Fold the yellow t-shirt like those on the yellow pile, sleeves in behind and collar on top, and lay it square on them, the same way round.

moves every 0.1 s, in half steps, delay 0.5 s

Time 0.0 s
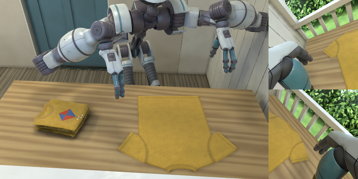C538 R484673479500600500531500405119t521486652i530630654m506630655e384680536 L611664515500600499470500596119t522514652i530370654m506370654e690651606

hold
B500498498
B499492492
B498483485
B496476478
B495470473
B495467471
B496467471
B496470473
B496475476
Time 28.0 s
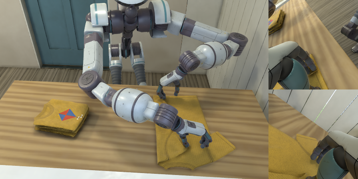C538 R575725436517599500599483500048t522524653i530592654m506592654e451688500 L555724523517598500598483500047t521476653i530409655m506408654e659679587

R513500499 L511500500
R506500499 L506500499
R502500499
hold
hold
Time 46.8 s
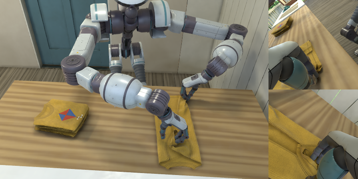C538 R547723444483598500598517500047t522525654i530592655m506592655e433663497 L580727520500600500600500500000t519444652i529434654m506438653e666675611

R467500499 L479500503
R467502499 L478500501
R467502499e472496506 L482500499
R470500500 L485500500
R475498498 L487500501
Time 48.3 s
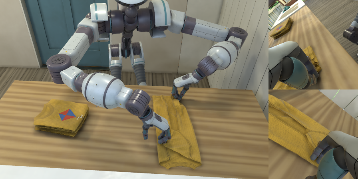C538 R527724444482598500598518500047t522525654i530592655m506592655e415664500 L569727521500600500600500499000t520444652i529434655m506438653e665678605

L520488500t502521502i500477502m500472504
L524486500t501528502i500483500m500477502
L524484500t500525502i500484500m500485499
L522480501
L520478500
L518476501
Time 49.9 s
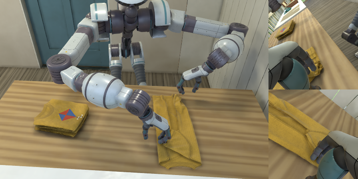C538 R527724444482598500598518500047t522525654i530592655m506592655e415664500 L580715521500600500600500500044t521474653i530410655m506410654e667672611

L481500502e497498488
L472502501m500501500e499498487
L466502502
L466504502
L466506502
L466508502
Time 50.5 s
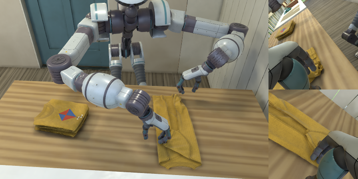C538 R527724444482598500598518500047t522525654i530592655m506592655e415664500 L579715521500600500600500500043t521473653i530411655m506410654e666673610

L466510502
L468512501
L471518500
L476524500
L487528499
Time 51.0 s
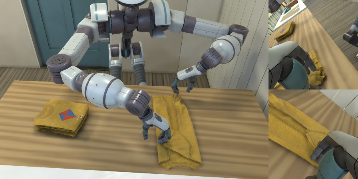C538 R527724444482598500598518500047t522525654i530592655m506592655e415664500 L571715522500600500600500500042t521473653i530411655m506411654e665674606

L496526500
L500520500
L500514500
hold
L500502500
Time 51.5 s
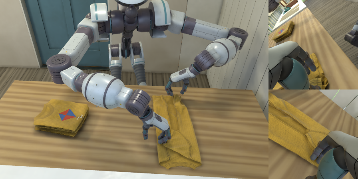C538 R527724444482598500598518500047t522525654i530592655m506592655e415664500 L563719522500600500600500500042t521473653i530411655m506411654e664677601

hold
hold
L500502500t500499500i500501500
L500504500t500494499i500505499m500502500
L500504500t500498500i500502500m500501500
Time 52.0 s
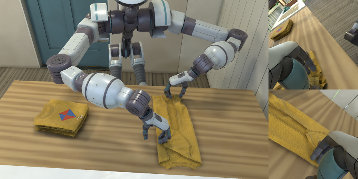C538 R527724444482598500598518500047t522525654i530592655m506592655e415664500 L562724522500600500600500499042t521473653i530411655m506411654e663679601

L500504500t500496500i500505500m500504500
L500504500t500497500i500504500m500505500
Lt500496500i500505500
L500502500t500496500i500505500m500505500
L500502500t500496500i500505500m500505500
Lt500496500i500504500m500505500
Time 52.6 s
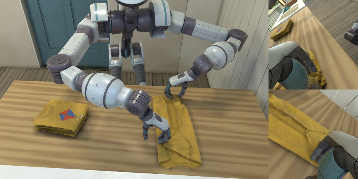C538 R527724444482598500598518500047t522525654i530592655m506592655e415664500 L562725522500600500600500500036t522470653i530414655m506413654e663679601

Lt499496500
Lt500489497i500508498m500503499
Lt502478493i500516495m500507497
Lt503472489i499520493m500510496
hold
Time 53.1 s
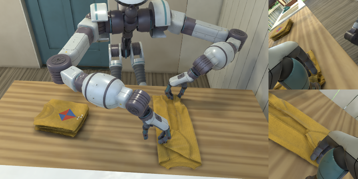C538 R527724444482598500598518500047t522525654i530592655m506592655e415664500 L562726522500600500600500500023t522464653i530422655m506421654e663679601

Lt503480492i499515494m500506498
Lt503479492i500516494
Lt503478491i500517493m500505499
Lt503477491i500518493m501505499
Li500519492m501506498
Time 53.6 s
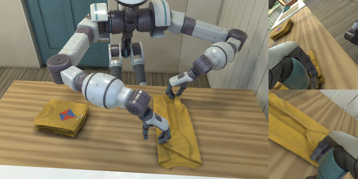C538 R527724444482598500598518500047t522525654i530592655m506592655e415664500 L562726522500600500600500500000t522451650i529431653m506430651e663679601

hold
Lt503476490i501520492m500507498
hold
Li500521492m500507497
Lt503475489m500507497
hold
Lt504474489i497519492
Lm501507497
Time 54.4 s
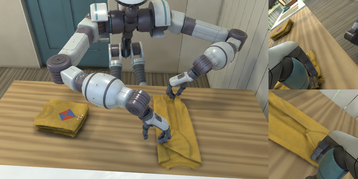C538 R527724444482598500598518500047t522525654i530592655m506592655e415664500 L562726522500600500600500500000t522450651i529430654m506432652e663679601

Li497519492
L500498500t504473488i497520491
L503496501m500508496
L506490499
L511484500
L517478499i500521491m501508497
L522474501
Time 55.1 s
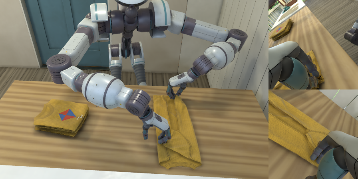C538 R527724444482598500598518500047t522525654i530592655m506592655e415664500 L562725522500600500600500500000t521450651i532433654m506433653e663679601

L524476500e505482511
L526480499t505472488e506482513
L528488499m501508496e507484516
L529492500
L530496500
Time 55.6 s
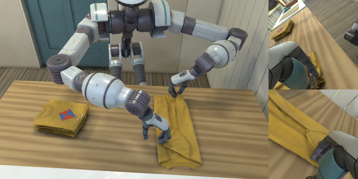C538 R527724444482598500598518500047t522525654i530592655m506592655e415664500 L565722522500600500600500500000t520450651i531433654m505434653e664678602

L530496500i496519491
L533498501
L535498500
L537498499i493517492
L536498497m501509496
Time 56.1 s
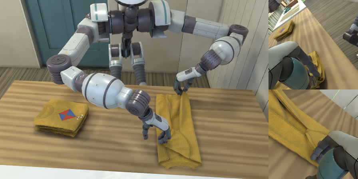C538 R527724444482598500598518500047t522525654i530592655m506592655e415664500 L572718522500600500600500500000t521449651i533435654m505434653e666674606

L534498498t504473488
L528500499i495518492
L520500500
L511500500t506473488i498520491
L506500499i503522490
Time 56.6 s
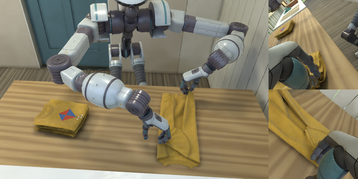C538 R527724444482598500598518500047t522525654i530592655m506592655e415664500 L581717522500600500600500499000t521448651i534436654m505434653e667672611

Lt508472488m501511495
Li496519491
hold
Li497520491
hold
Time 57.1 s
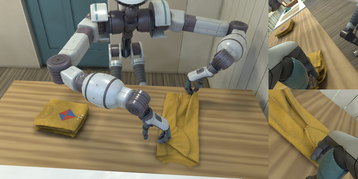C538 R527724444482598500598518500047t522525654i530592655m506592655e415664500 L587717521500600500600500499000t519448651i531435654m505433654e667671614

hold
Lt508472488i500522490
hold
hold
Lm502512494
hold
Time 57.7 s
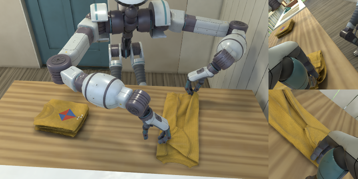C538 R527724444482598500598518500047t522525654i530592655m506592655e415664500 L587717521500600500600500499000t517448651i528435655m505433654e667671615

Lm501512494
hold
hold
hold
R501498502t500504500i500497500m500497500
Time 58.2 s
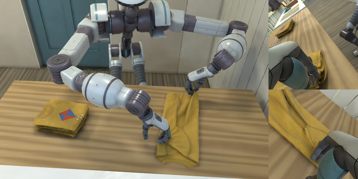C538 R527724444482598500598518500047t522525654i530592655m506592655e415664500 L587717521500600500600500499000t518447651i532437654m506432655e667671614

R499496503499502498500t500507500i500494500m500495500
R498490505m500495500
R497486508499504498500t500505500i500494500m500495500
R499480512500504496500t500505500i500494500m500495500
R498478516500504496500i500494500m500495500e482486504
R500474520500506496500t500505500i500494500m500495500
R500472524499508494500t500505500i500494500m500495500
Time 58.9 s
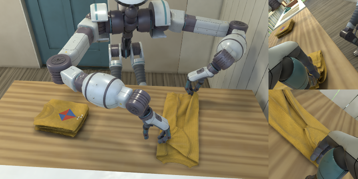C538 R527723444482598500598518499041t522528654i530589655m506589655e415664500 L587717521500600500600500499000t518447651i532437654m505433655e667671615

R500474530499510492500t500505500i500494500m500495500
R502480539499512492500t499505500i500494500m500495500
R506486548499514494500t499505500i500494500m500495500
R509490555499518494500t500505500i500493500m500494500e468488512
R516492565499520494500t500506500i500493500m500494500e468486512
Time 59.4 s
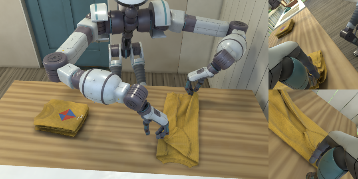C538 R527718448485599500599515495025t522535654i530580655m506581655e411662501 L587717521500600500600500499000t518447651i532437654m505433655e667671614

R520492570501520493500t500506500i500494500m500494500e476488511
R525494576501520493500t500506499i500496499m500494499e484492507
R528492579501520493500t500502499m500499499e489490505
R531496585499520494500t501509497i500494497m500497498e496494502
R533494584499520494500t502519493i500487494m500495497e502494499
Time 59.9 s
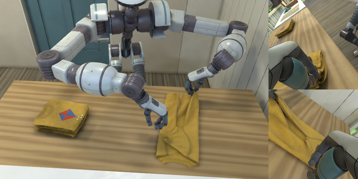C538 R528714458491600500598509483009t521543654i529570655m506573655e402660504 L587717521500600500600500499000t518447651i532437654m505433655e667671615

R534498586500520491500t502522492i499485494m500493498e507498497
R535500585501520493500t502513495i499490496m500498499
R536498582501520493500t501504498i500495498m500502501
R537496578499520494500t501498500i501498500m500504502
R535500574499520494500i501499500
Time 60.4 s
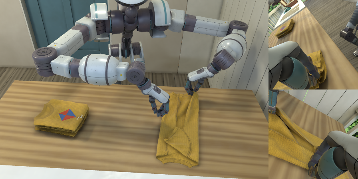C538 R535712478497600501594503465000t521549653i530564654m506567654e398657505 L587717521500600500600500499000t518447651i532437654m505433655e667670615

R533502571501520493500e540508487
R537510569501516493500i500499499e548512485
R540518570502514495500e558520483
R542530571502514495500e567532483
R541534567502514495500
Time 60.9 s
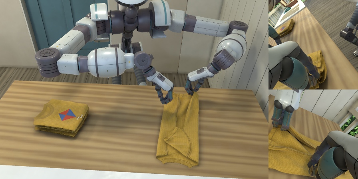C538 R544711500504600500586497449000t521551652i530564655m506565653e403658503 L587717521500600500600500499000t518447651i532437654m505433655e667671614

R533538555500514496500i499498500
R526538543500512496500t501502500
R515534524500510496500
R506530508i500498499
R501524502e503510501
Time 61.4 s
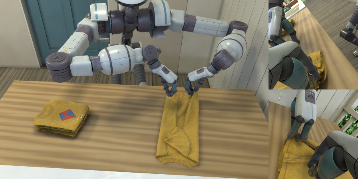C538 R554714518510600500577493436000t521549652i531565654m506566654e416662499 L587717521500600500600500499000t518447651i532437654m505433655e667671614

R500522500i500498499
R500518500500500500500
R499514498t501507498i499493498m500498499
R499510498t503519493i499485494m501494497
R500508500t505529487i499478490m501491495
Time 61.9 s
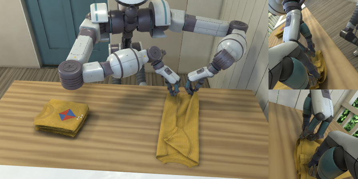C538 R560723527513599500570490429000t521549653i530564655m506566654e427672498 L587717521500600500600500499000t518447651i532437654m505433655e667671614

R500506500t505529487i499478490
R500504500
Ri500478490
hold
hold
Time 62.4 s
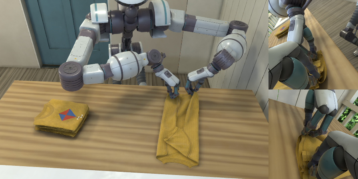C538 R560727527513599500570490429000t520551652i530563655m506564653e426674499 L587717521500600500600500499000t518447651i532437654m505433655e667671615

Rm500494497
hold
R500504500
R500506500
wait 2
R500504500 L502502499t507475489i496517492m501511495
L504502498t506482493i497513494m501509496
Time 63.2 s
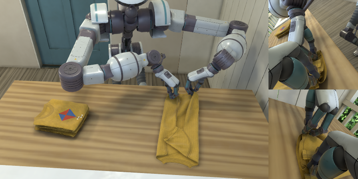C538 R560728527513599500570490429000t519553652i530563655m506562652e426675499 L587717521500600500600500499000t518447651i532437654m505433655e667671615

L506504499t506488496i499510496m501506497
L510504498500502500500t507492498i502509497m502506497
L514506496500504500500t506494499i500506498m501505498
L515506495500504500500t505496499i499505498
L516508497500504500500t505498500i499504499m501504498
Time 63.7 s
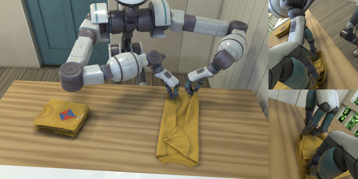C538 R560728527514599500570490429000t519553652i530563655m506562652e426676499 L587717521500600500600500499000t515447651i528436654m504433655e667671615

L516508497500504500500i499503499m501504498
L518508496500504500500t505499500
L517508495500504500500i500503499
L517508495499504498500t505499500
L515508495499504498500
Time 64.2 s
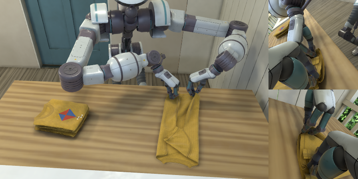C538 R560728527514599500570490429000t519553652i530563655m506562652e426676499 L590719521500600500600500497000t517448652i530436655m505432656e667671615

L516506497500504500500i500503499m500503499
L516506497502504499500
L514506496502504499500t503498500
L512506497500504500500
L508506499
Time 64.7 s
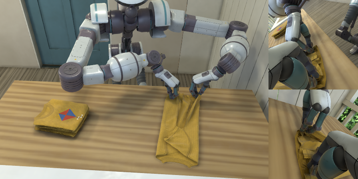C538 R560728527514599500570490429000t519553652i530563655m506562652e426676499 L594721520500600500600500493000t518450652i530435655m506433655e667671615

L505504498
L502502499
hold
hold
hold
